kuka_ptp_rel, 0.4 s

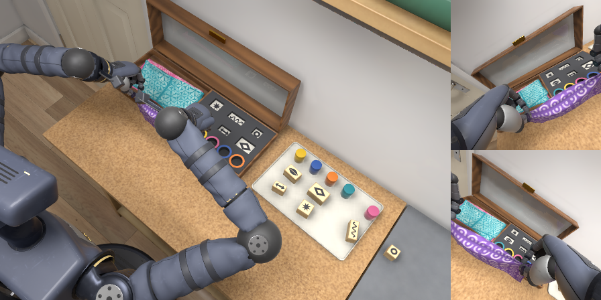R joints 112 39 -77 111 -98 91 -104, 499 -94 179, 0 14 -99, 100 -1 0, 0, tips 16 40 123, 17 55 124, 7 45 63, -10 43 56, -22 42 51. L joints 116 41 -82 111 85 -87 73, 503 104 180, 0 -14 -99, -100 1 0, 0, tips 16 -46 122, 16 -60 124, 7 -45 62, -10 -43 56, -22 -42 51. Torso joints 461. Base. Camera 55 -492 1081, 43 27 -86, 57 -82 2

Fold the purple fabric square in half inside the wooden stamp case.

R: PTP_REL {A1 0.70, A2 -10.21, A3 -1.67, A4 -2.63, A5 -1.97, A6 1.66, A7 9.03}
L: PTP_REL {A1 -1.99, A2 10.14, A3 1.05, A4 2.02, A5 0.95, A6 2.02, A7 -9.75}
